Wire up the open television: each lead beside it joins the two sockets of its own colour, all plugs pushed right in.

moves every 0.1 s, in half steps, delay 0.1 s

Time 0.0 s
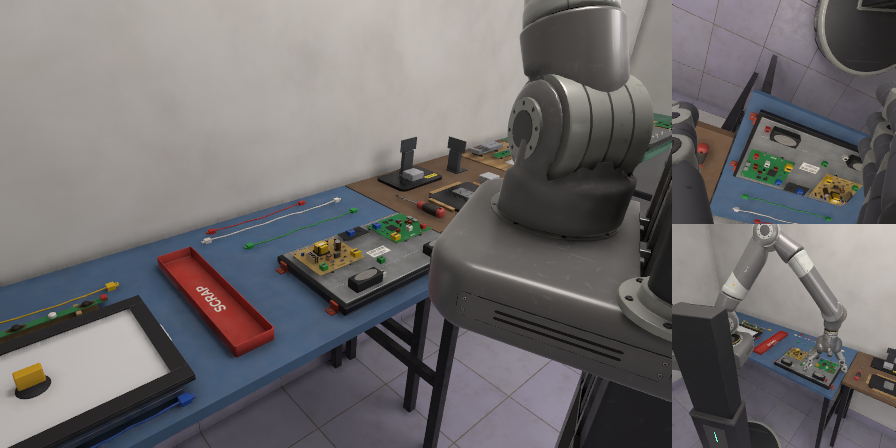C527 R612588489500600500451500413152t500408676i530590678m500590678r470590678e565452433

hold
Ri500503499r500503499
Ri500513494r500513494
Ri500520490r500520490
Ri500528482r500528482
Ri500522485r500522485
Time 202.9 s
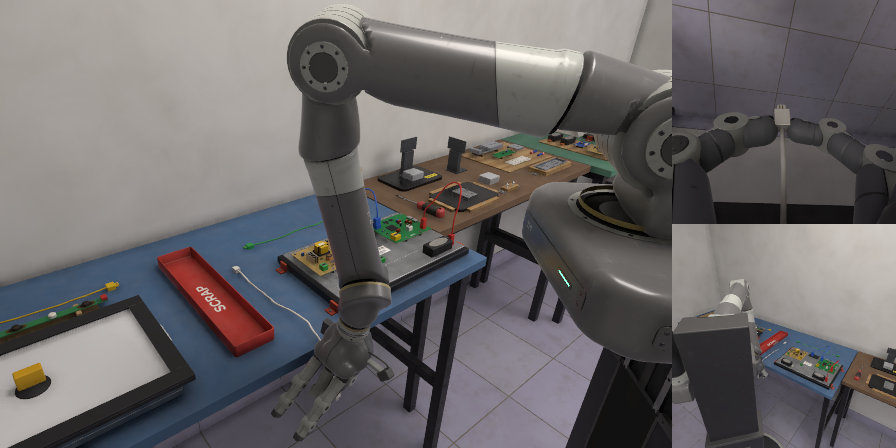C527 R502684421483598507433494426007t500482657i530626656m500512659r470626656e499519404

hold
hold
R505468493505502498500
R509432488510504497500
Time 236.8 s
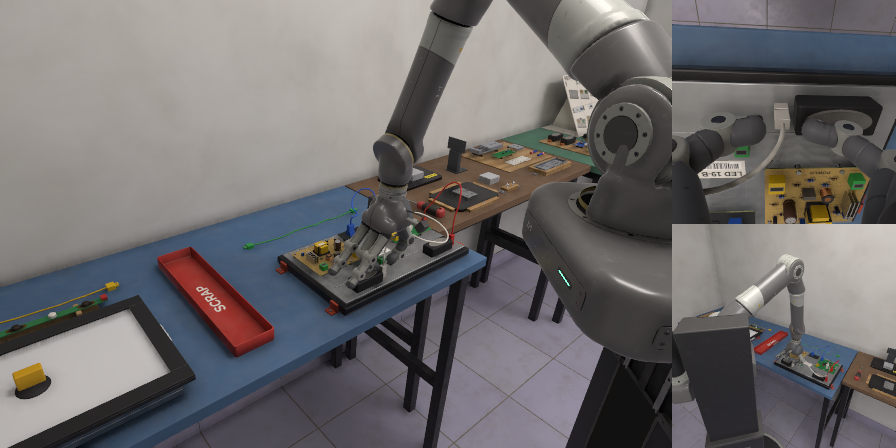C527 R528644479495600496423494436030t500473657i530623659m500525660r470624658e561484458

R502482501i500504497
R502472501
R501462503i500503497
R503458503i500501499
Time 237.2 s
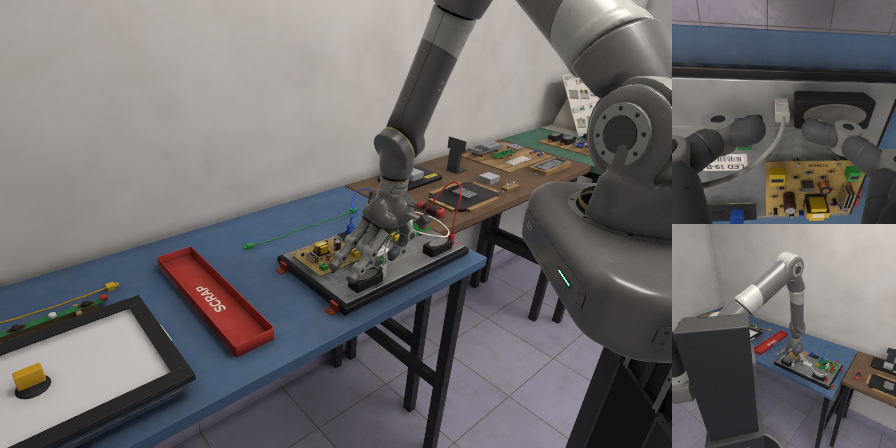C527 R529640479495600496423494436030t500472658i530624658m500525661r470623658e562480456

R504460501
R502466501
R500480500
hold
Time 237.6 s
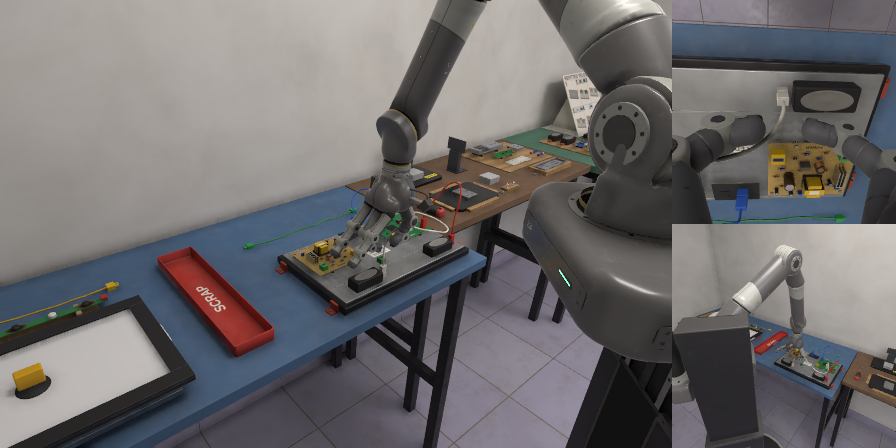C527 R529631480495600496423494436030t500472658i530625657m500525661r470623658e566474453

hold
R499472502m500499499
R497436503499500502500t500503499i500498502m500495498r500500499
R482408508497500503500t500502500i500499500m500498499r500501499
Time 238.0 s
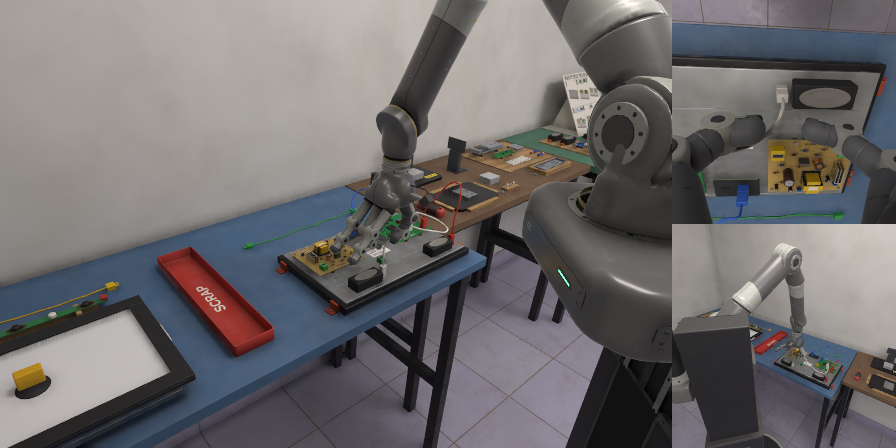C527 R529628480495600496423494436030t500472658i530625657m500525660r470623658e567472451

R463398520495500502500t500504499i500497502m500494498r500500499
R432410539494498504500t500501501i500501499m500501501r500504497
R408434551t500502499i500499501m500495498r500502498
R395460557497500503500t500500501i500502499m500502501r500503497
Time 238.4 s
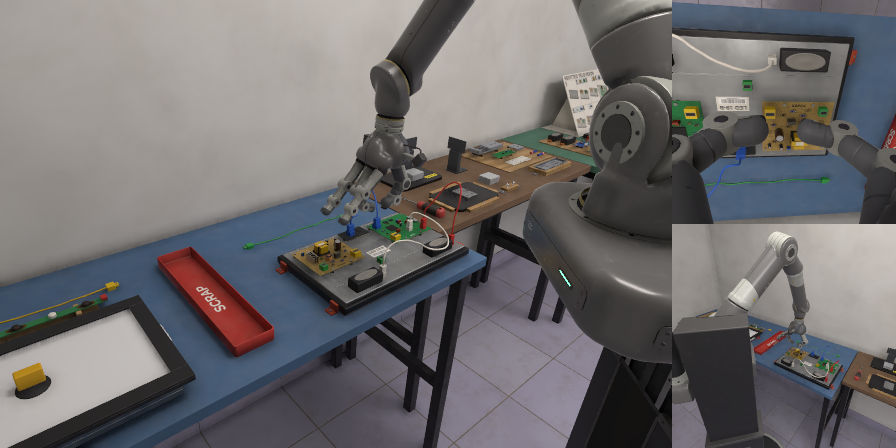C527 R521608484492600494424490436023t500475657i530623658m500521659r470620661e573464445

R388476561496500505500m500502501r500505496
R388484561496500505500
R395484557r500505496
R417488544499500504500r500504496
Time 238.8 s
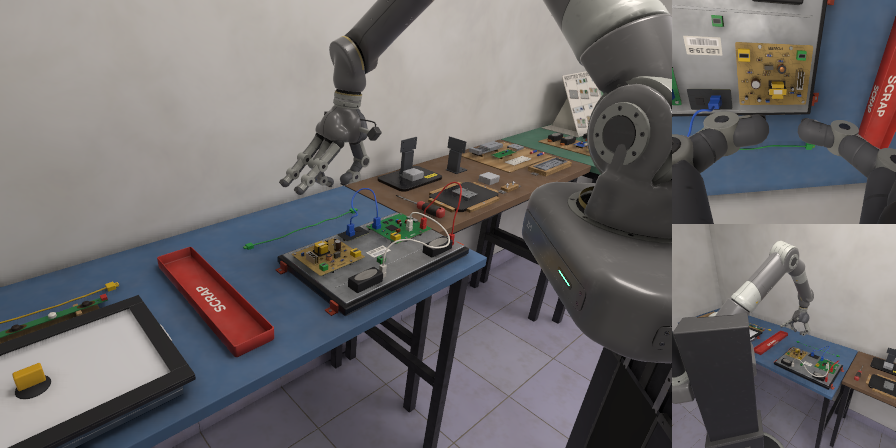C527 R497601498490599490424486436024t500475658i530625657m500522660r470622660e563473451

R442492530r500502498
R470494517
hold
hold
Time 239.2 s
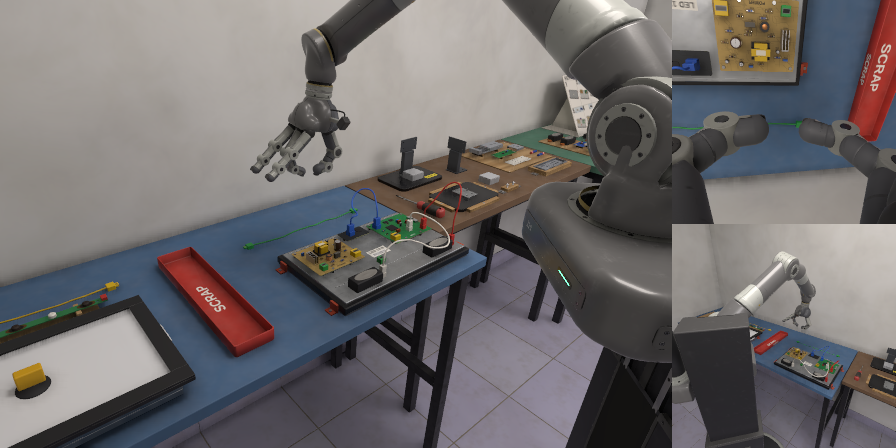C527 R484599505489599489424485436025t500475658i530625657m500523660r470625657e555482454

hold
B501500500
B508500499
B522500497
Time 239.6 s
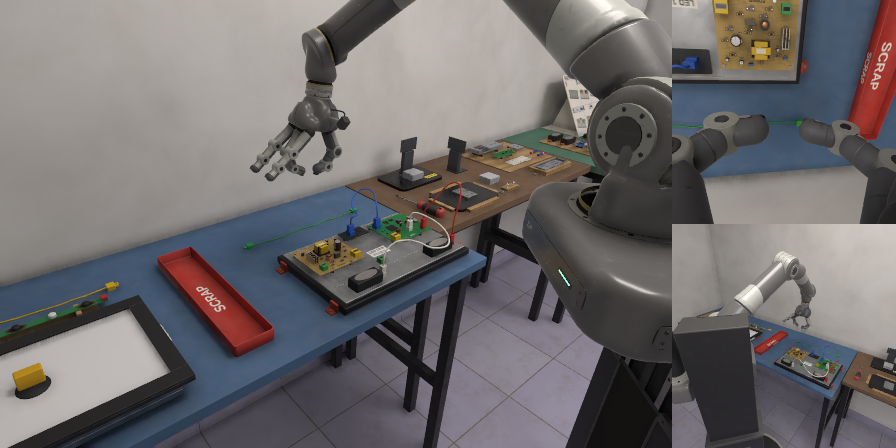C527 R484599505488599490424484436025t500475658i530625657m500523660r470625657e555482454

B537500500
B548501504
B555501502
B557502499
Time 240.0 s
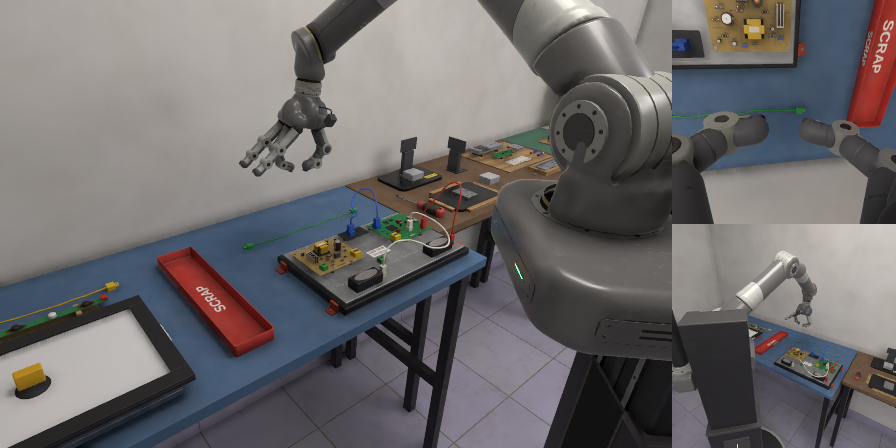C527 R474599511488599490422484439025t500475658i530625657m500523660r470625657e544482457

B555502498
B548502497
B537502496
B523502498
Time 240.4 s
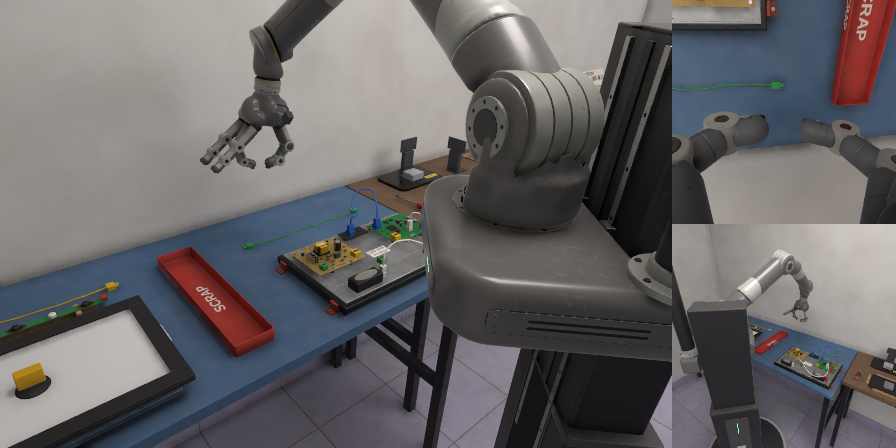C527 R452599515488599490421485440025t500475658i530625657m500523660r470625657e521482460

hold
hold
hold
hold
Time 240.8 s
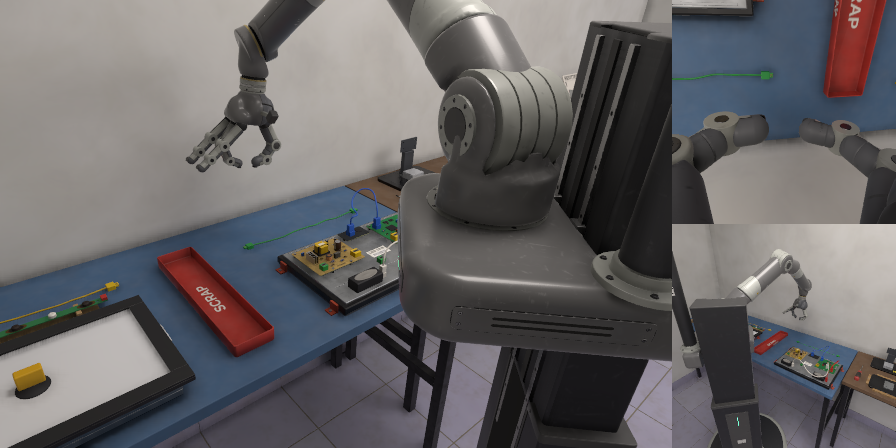C527 R446599515488599490421485440025t500475658i530625657m500523660r470625657e515482460

hold
hold
hold
hold
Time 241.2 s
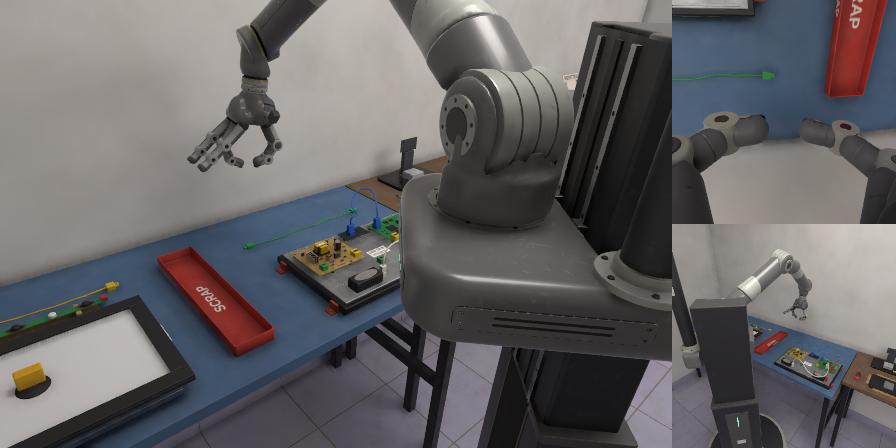C527 R447599515488599490421484441025t500475658i530625657m500523660r470625657e516482461

hold
hold
R498526506 B500500500
R494556511
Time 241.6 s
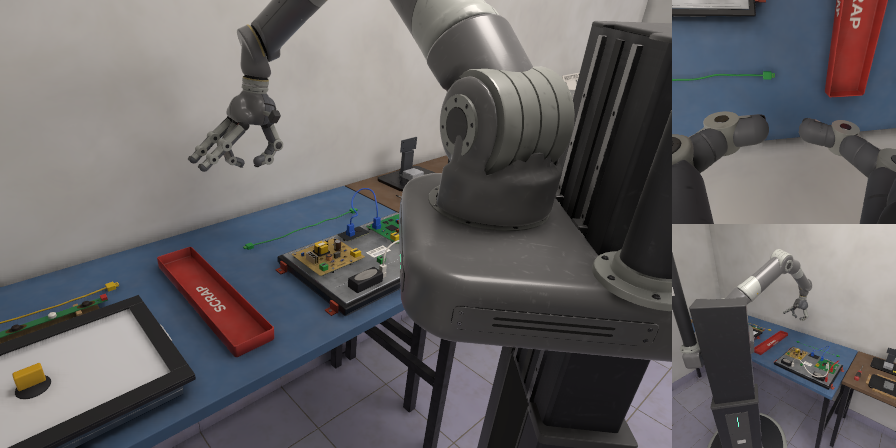C527 R447599515488599490421484441025t500475658i530625657m500523660r470625657e516482461

R489586517
R488602521
R492614516502498501500
R493616512
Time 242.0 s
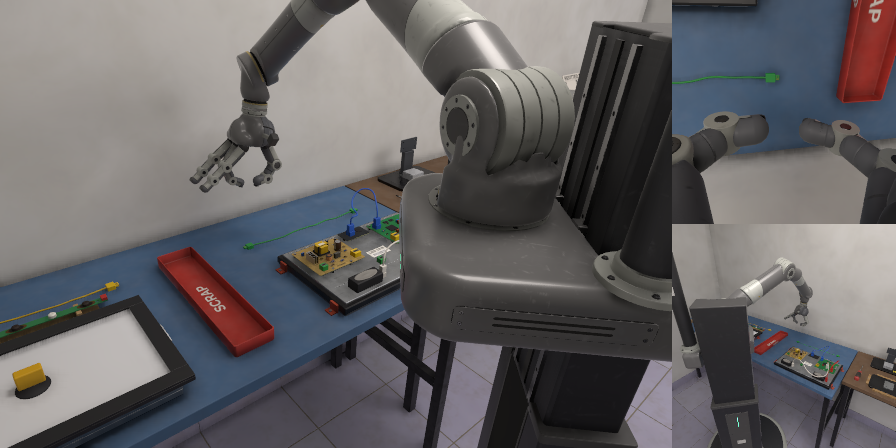C527 R445616519488599490421484441025t500475658i530625657m500523660r470625657e512495466

R495614509
R497606503
R498586499
R498558499
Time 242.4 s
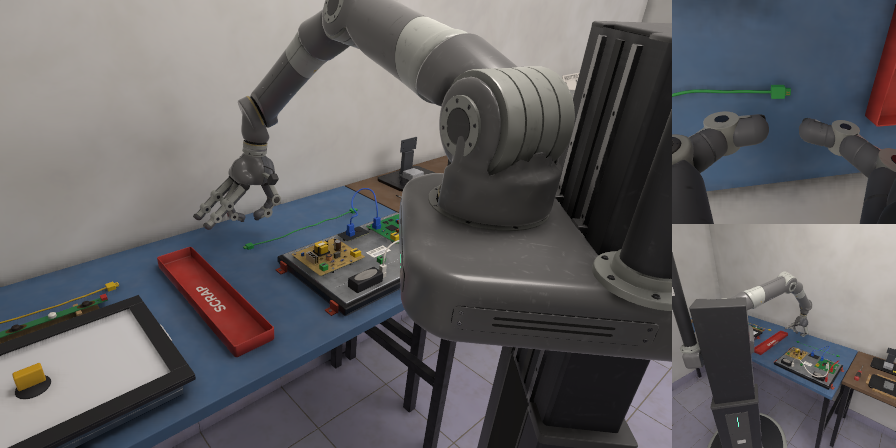C527 R444641521488599490422485440025t500475658i530625657m500523660r470625657e507513471

R500528500
hold
hold
hold
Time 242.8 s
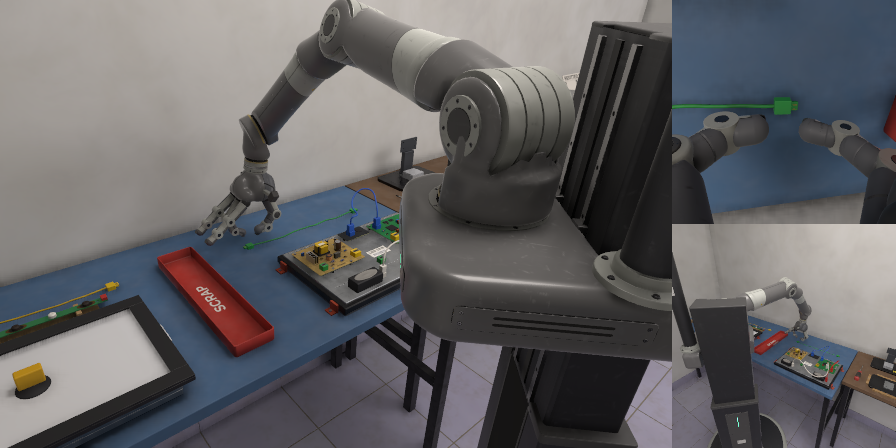C527 R444649521488599491422485440025t500475658i530625657m500523660r470625657e506519471

R497518497
R495534496
R495538496
R494528498499502502500
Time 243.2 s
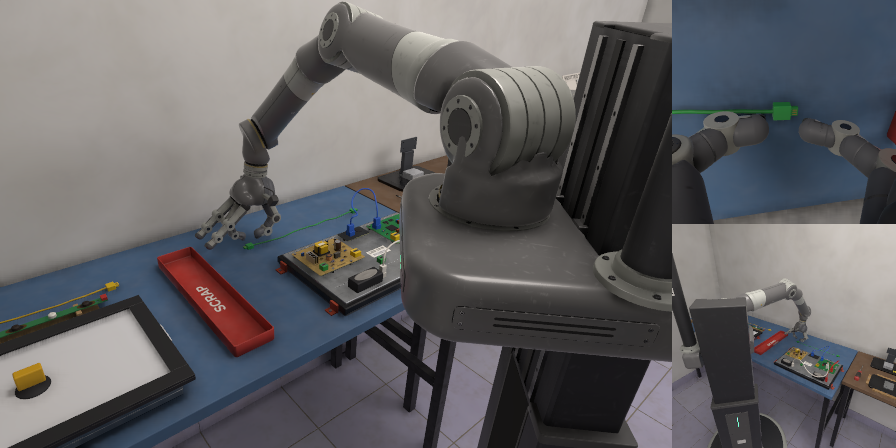C527 R443652520488599490422485440025t500475658i530625657m500523660r470625657e505522471

R499516497
R500504500
hold
Rt500499500
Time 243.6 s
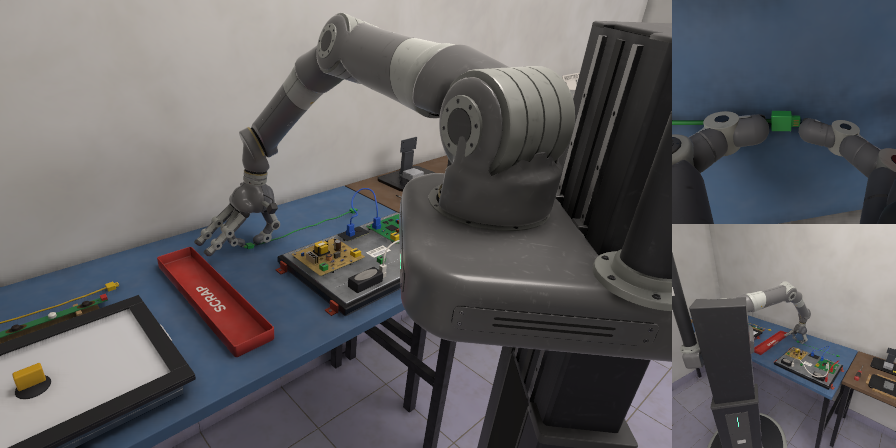C527 R443656520487599490421484441025t500475658i530625657m500523660r470625657e505526472

Rt500504500m500496500
Rt500505500m500495500
Rm500495500
Rt500504500m500495500
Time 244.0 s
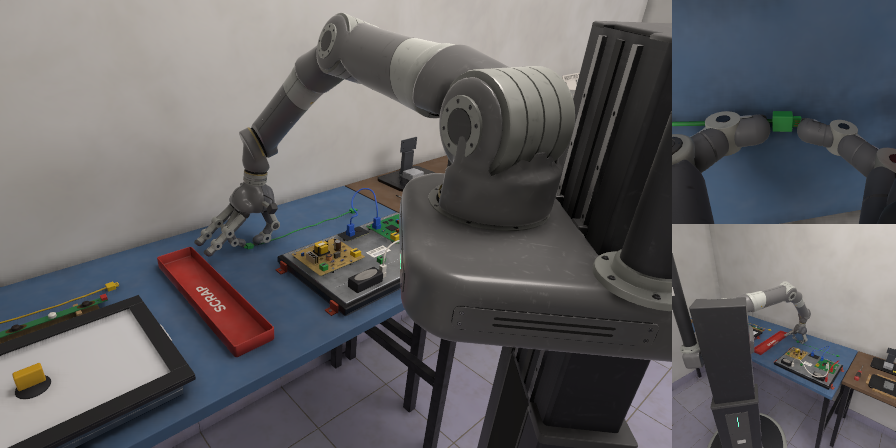C527 R443656520487599490421484441020t500477658i530625657m500520660r470625657e505526472

Rt500503500m500495500
Rt500503500m500499500
Rt500504500m500501500
Rt500504499
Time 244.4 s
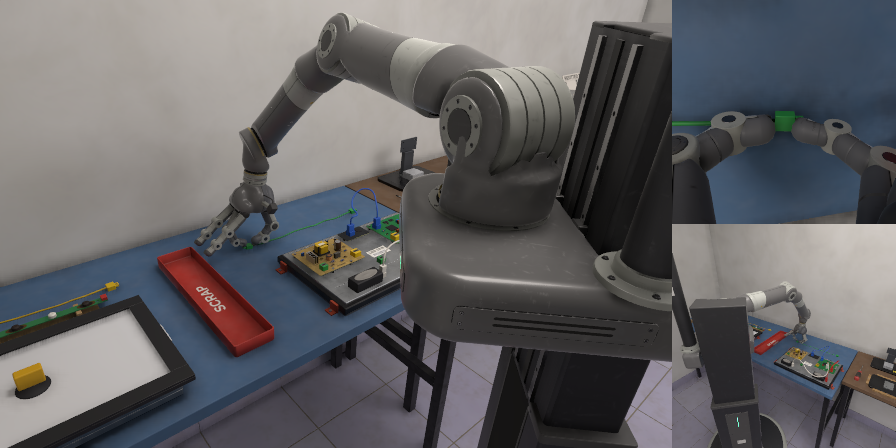C527 R443656520487599490421484441013t500481659i530625657m500517661r470625657e505526472

Rt500505499
Rt500505499
hold
Rt500499500m500498499
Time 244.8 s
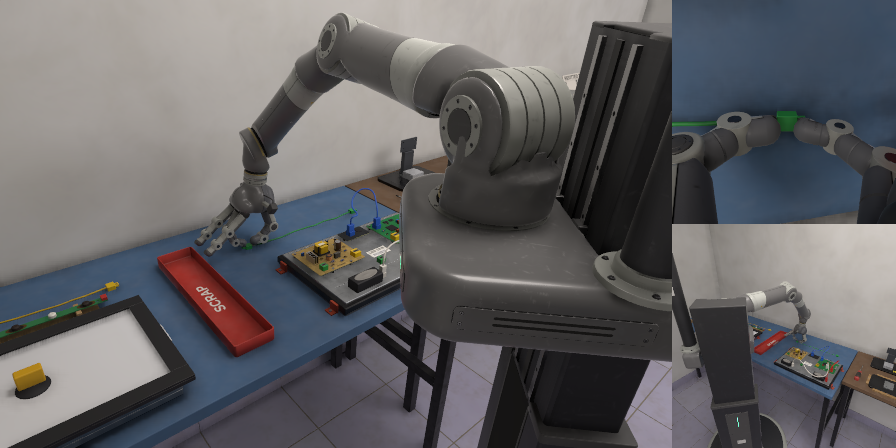C527 R443656520487599490421484441011t500485658i530625657m500519661r470625657e505526472

Rt500500499i500499501m500494498r500498502
Rt500502498i500495504m500491496r500493506
Rt500504497i500491508m500490495
Rt500505497r500493506
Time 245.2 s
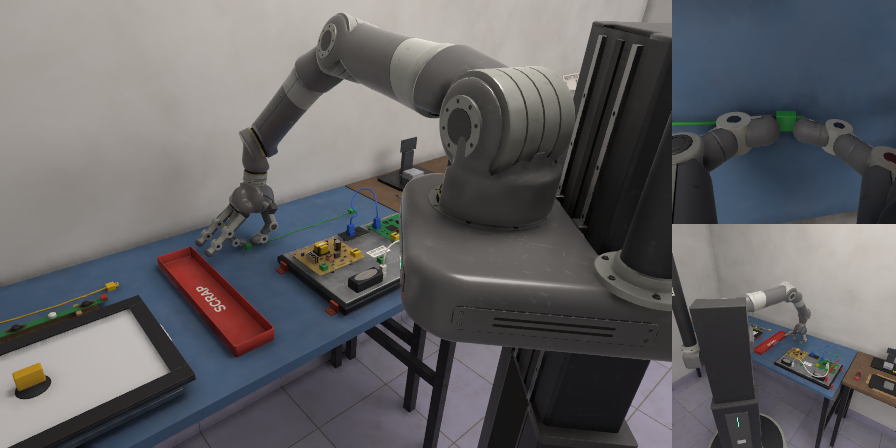C527 R443656520487599490421484441010t500484658i530622660m500518660r470621660e505526472

Ri500492506r500492506
Ri500492506r500492506
Ri500492506r500492506
R500496500i500492505r500492505
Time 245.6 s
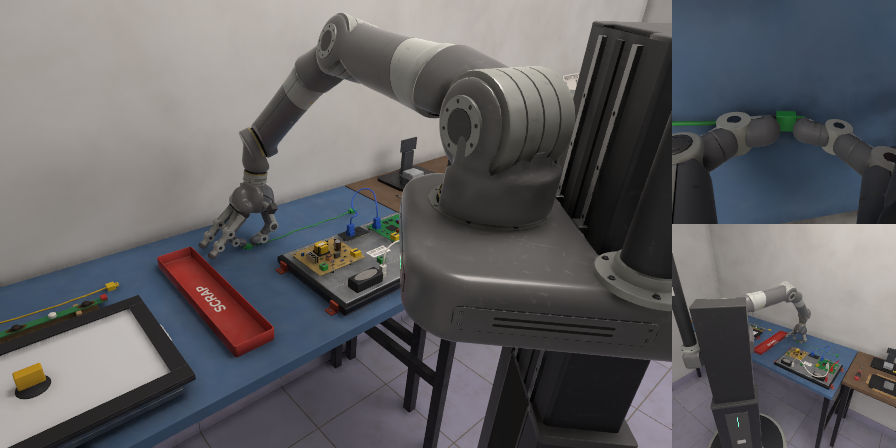C527 R443656520487599490421484441010t500484658i530612667m500518660r470612667e505526472

R503476503i500495503r500493504
R505448504i500498501r500496502
R505412504501504498500i500496502r500495503
R502388501499510497500r500494503
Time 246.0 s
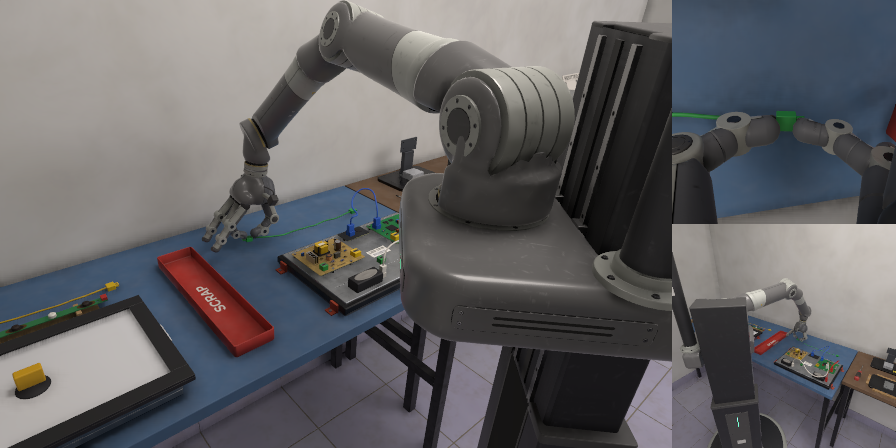C527 R444648520487599490421484441010t500484658i530606671m500518660r470605671e506521472

R498374499500516496500
R497372497500520496500i500496502
R495370496498520495500i500496502r500497501
R497370497498518495500i500496502r500496501
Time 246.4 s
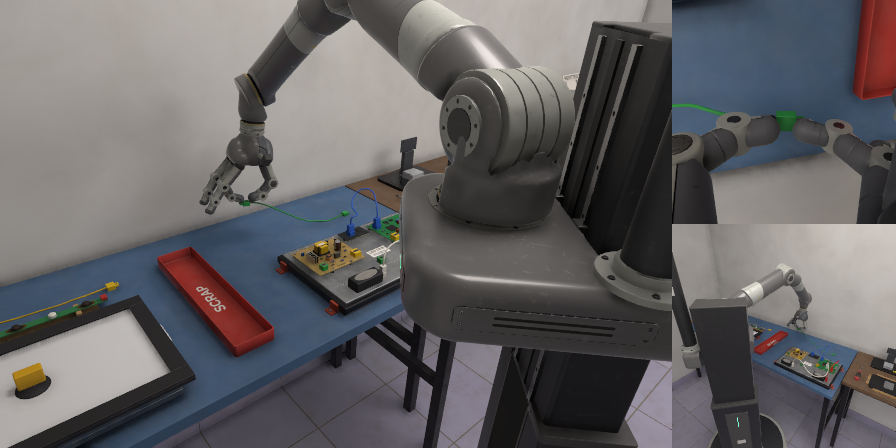C527 R443621520488599493414486451010t500484658i530601674m500518660r470599675e508500467

R497370497498518495500
R499370497498520495500i500497501r500498501
R498370499500520496500
R499372497500520496500
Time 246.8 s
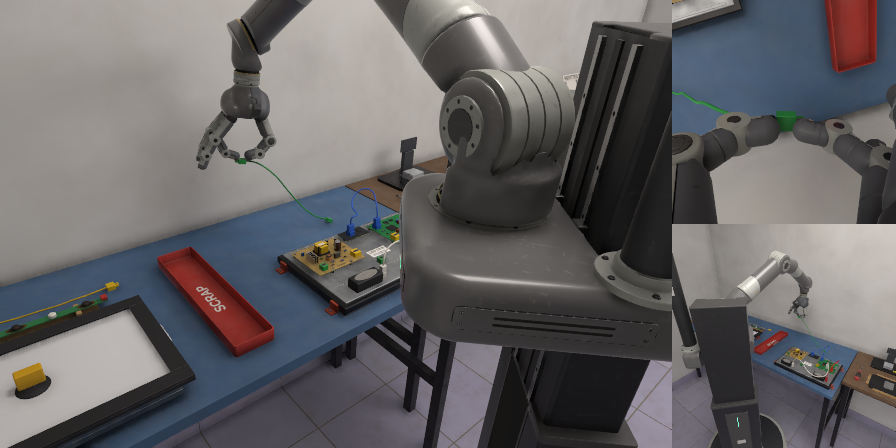C527 R443592520490599493407488465010t500484658i530597675m500518660r470595676e509484459

R499372487500520496500i500498501
R500376472500522496500e511446459
R500394442498524493500
R502418413498524493500
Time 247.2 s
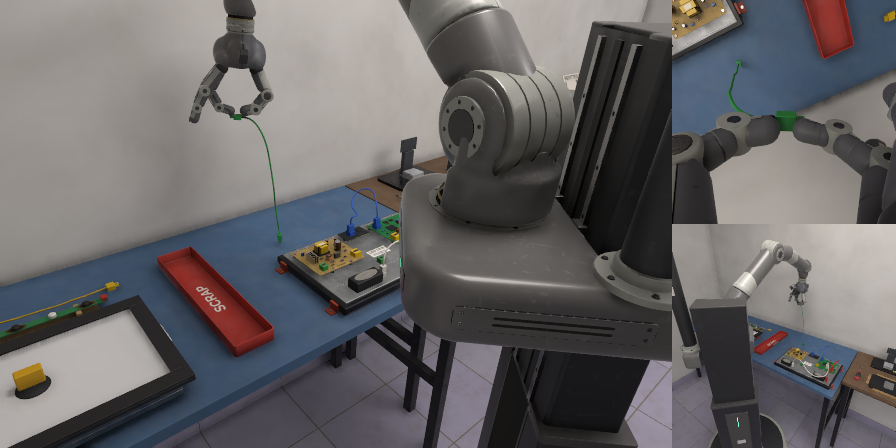C527 R443565515492600495402491480010t500484658i530595676m500518660r470595676e511471449

R501446387500522496500
R502470375500522496500
R503486371500520496500
R503492371500518496500
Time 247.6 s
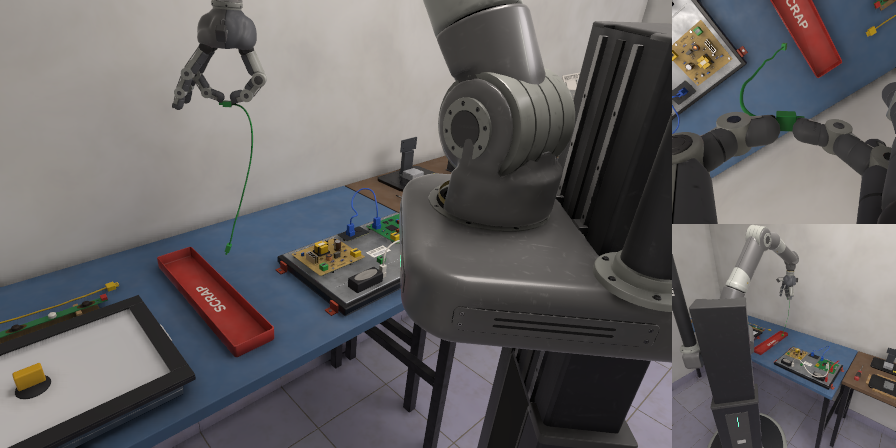C527 R443555490494600497400494498010t500484658i530595676m500518660r470595676e515455432

R503492371500518496500
R503492371500520496500
R503492371499520497500
R503492373499518497500
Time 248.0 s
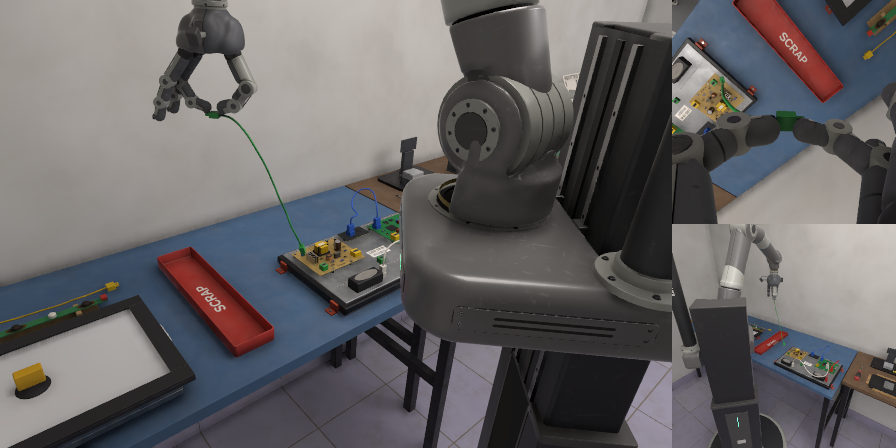C527 R443553462496600498401496513010t500484658i530595677m500518660r470595676e520445415

R503492373500518496500
R503492371500518496500
R503492371499520497500
R503492371499520497500
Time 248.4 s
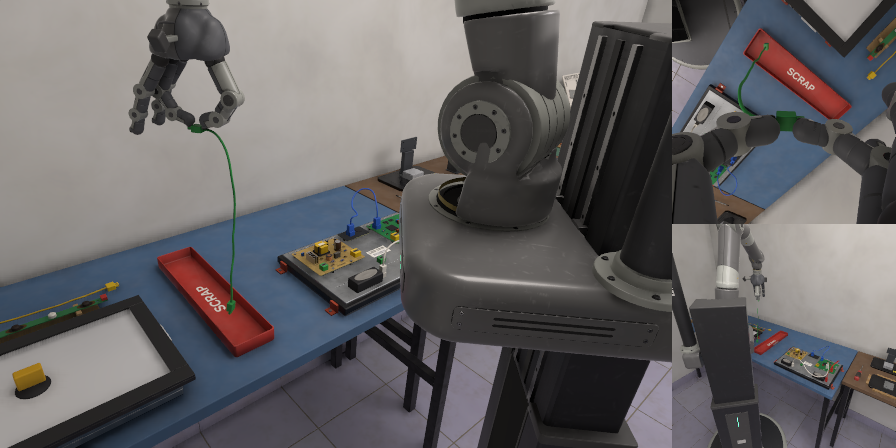C527 R444552433498600499404498527010t500484658i530595677m500518660r470595676e526440401

R504492375501518496500
R503492384501516496500
R503494407499514497500
R501496434498510499500
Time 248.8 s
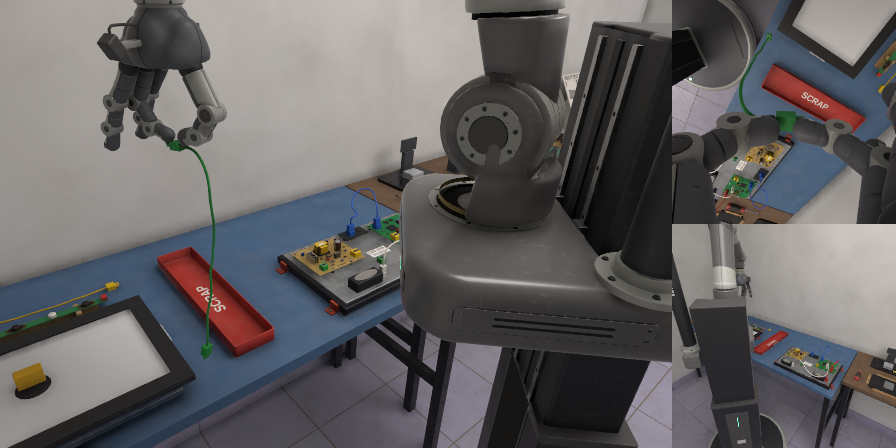C527 R444550407500600501408499540010t500484658i530595677m500518660r470595676e532438392

R501498468
R499500491
R499500502498500499500
R499500502
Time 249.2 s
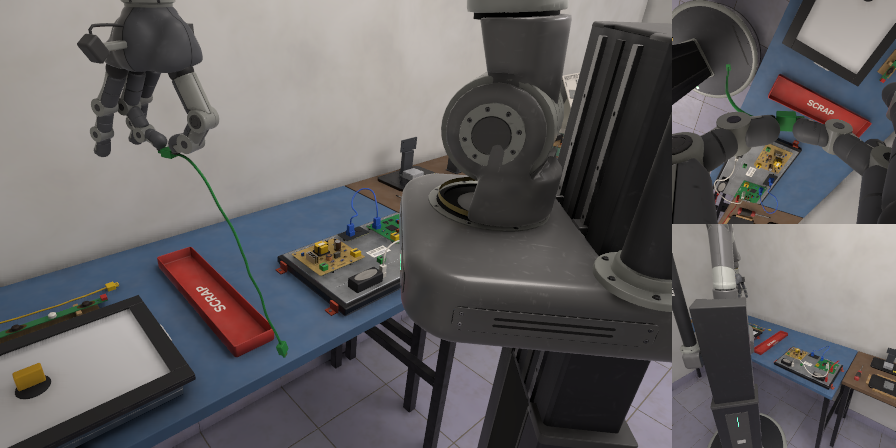C527 R444550400500600501409500543010t500484658i530595677m500518660r470595676e533438390

hold
hold
hold
hold
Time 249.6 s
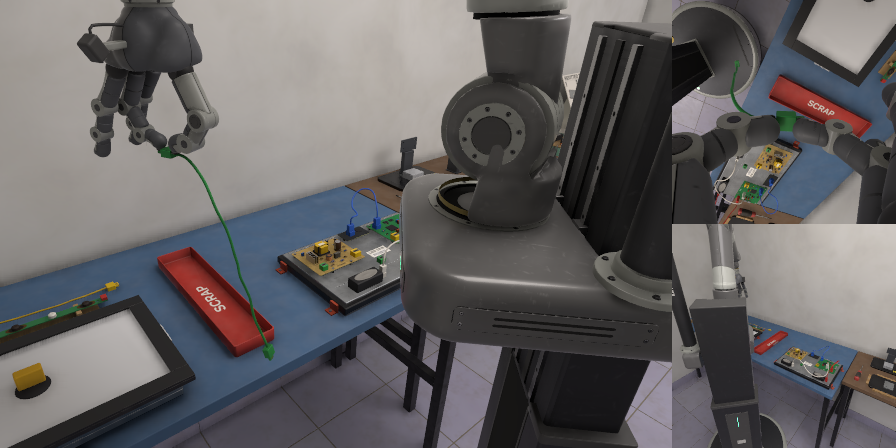C527 R444550400500600500410500543010t500484658i530595677m500518660r470595676e532438390

hold
hold
hold
hold
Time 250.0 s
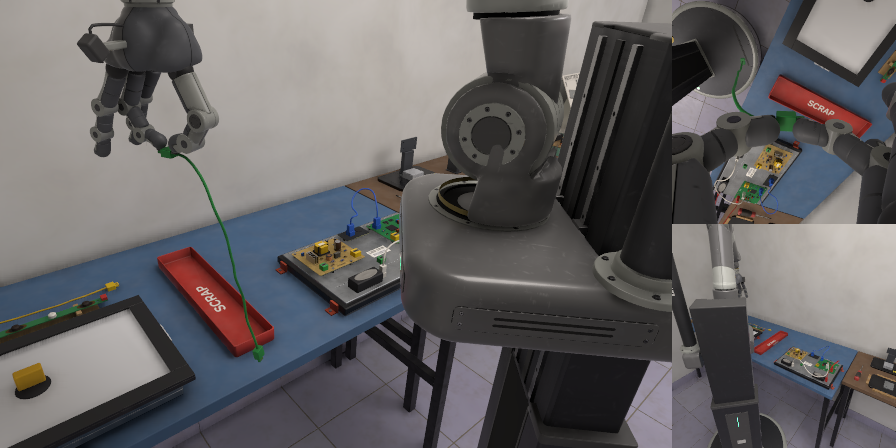C527 R444550400500600500410500543010t500484658i530595677m500518660r470595676e532438390

hold
hold
hold
hold
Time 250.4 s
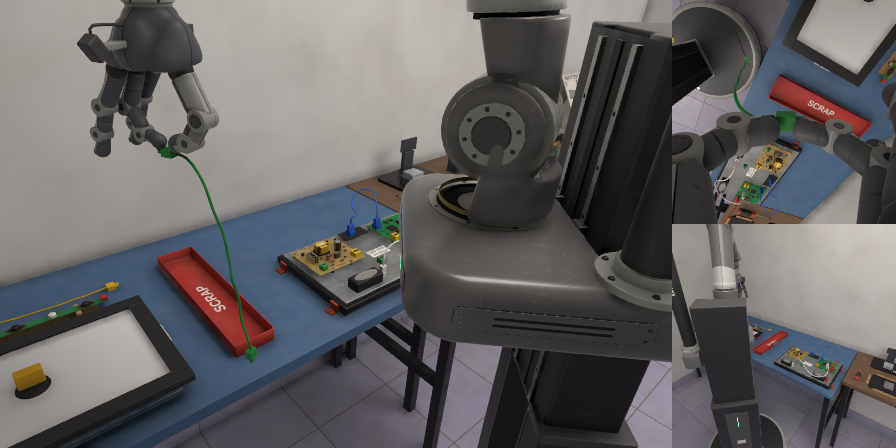C527 R444550400500600500410500543010t500484658i530595677m500518660r470595676e532438390

hold
hold
hold
hold
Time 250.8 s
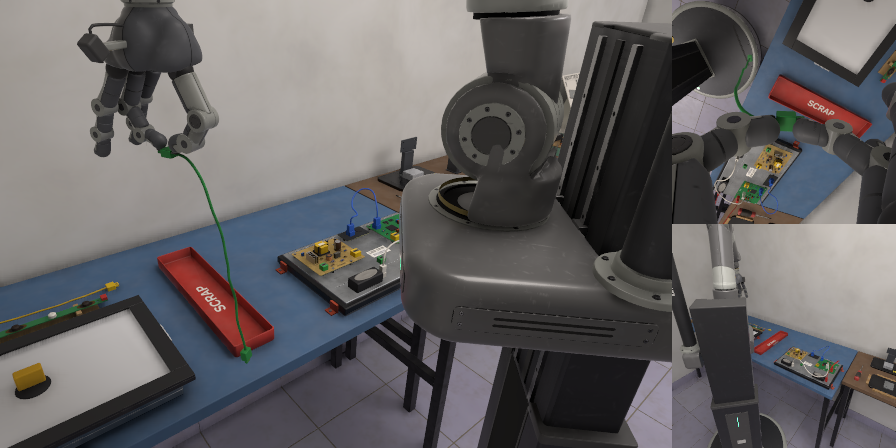C527 R444550400500600500410500543010t500484658i530595677m500518660r470595676e532438390

B500500495
B500500484
B500500469
R500500504 B500500456
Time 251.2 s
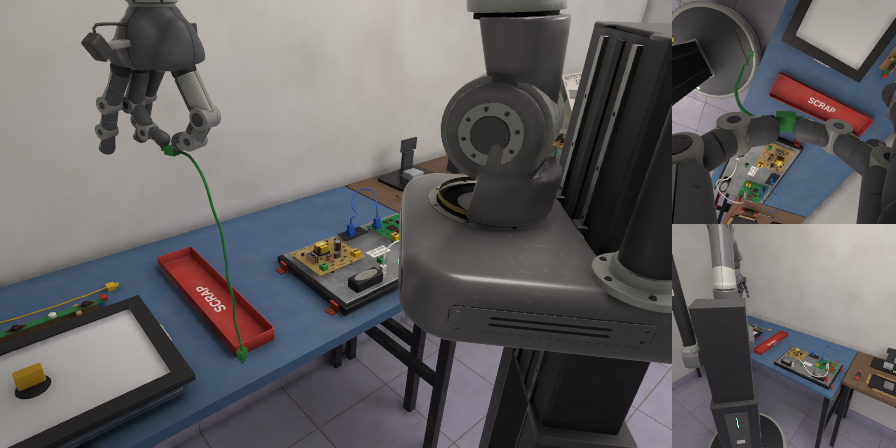C527 R445550404500600500411500545010t500484658i530595677m500518660r470595676e533438390

B500500446
B500500438
B500500431
R500500500500502500500 B500500428
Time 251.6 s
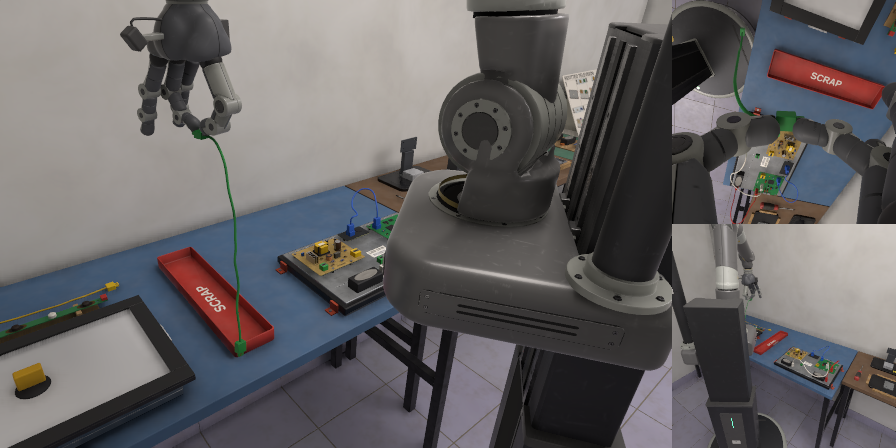C527 R450550425500600500420500560010t500484658i530595677m500518660r470595676e534438395

B500500427
B500500429
B500500433
B500500440
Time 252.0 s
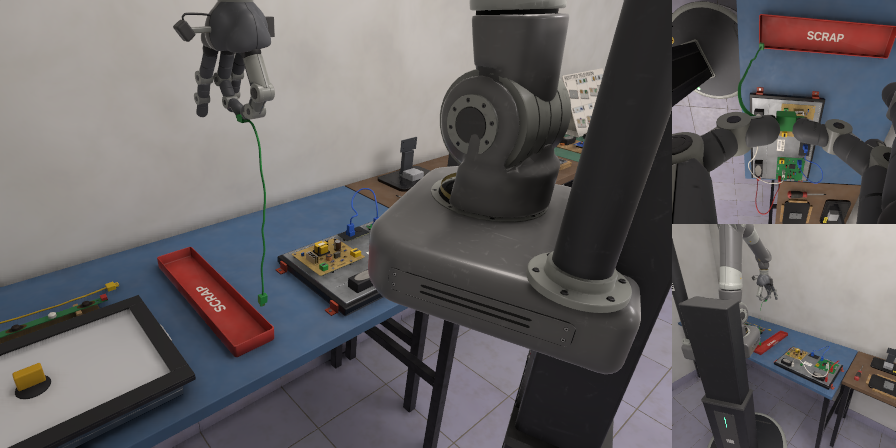C527 R462550449500600500436500577010t500484658i530595677m500518660r470595676e537438402

B500500449
B500500460
B500500472
B500500487
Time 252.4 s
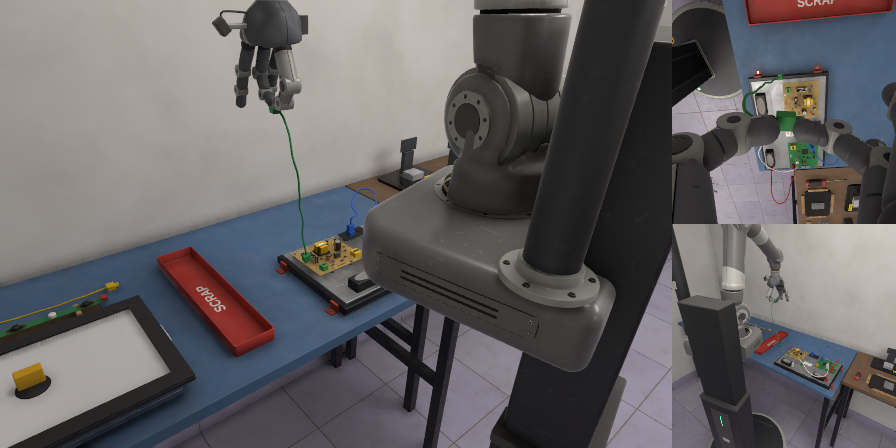C527 R473550463500600500448500585010t500484658i530595677m500518660r470595676e541438406

R499500497500498500500 B496500500
B484500511
R501498496 B468499521
B455499529
